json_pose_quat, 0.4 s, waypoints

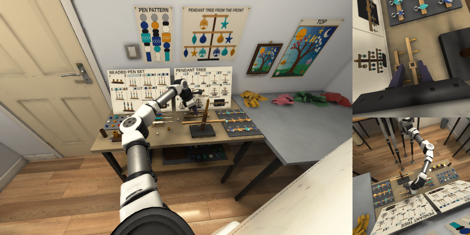R 754 -433 51, -18 -46 -87, -93 36 1, 36. Base. Camera 246 -37 542, 68 -33 -66, -44 -90 0
{"arm": {"position": [0.754, -0.433, 0.051], "rotation": [0.214, 0.548, -0.796, 0.144], "gripper": 0.036}, "base": [0.000, 0.000, 0.000]}

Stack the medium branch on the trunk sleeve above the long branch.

{"arm": {"position": [0.751, -0.440, 0.014], "rotation": [0.211, 0.551, -0.794, 0.148]}}
